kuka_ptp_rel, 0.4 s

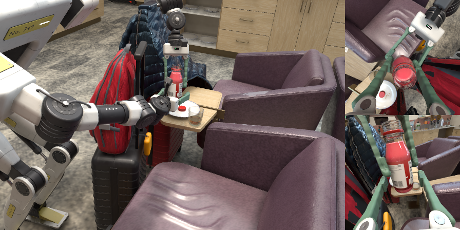R joints 101 -1 -90 64 -10 21 -125, 601 303 768, -2 98 -18, 100 3 5, 90. L joints -6 137 23 115 -24 17 -87, 600 303 814, 19 -37 -91, -89 -46 0, 54. Torso joints 243. Camera 958 -860 1361, -26 83 -49, 94 33 6

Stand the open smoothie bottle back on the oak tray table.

R: PTP_REL {A1 0.01, A2 1.83, A3 0.06, A4 2.04, A5 -0.06, A6 -0.22, A7 0.00}
L: PTP_REL {A1 1.09, A2 -2.14, A3 -2.30, A4 -1.22, A5 -0.31, A6 1.40, A7 -2.82}
L: GRIP(44.8)
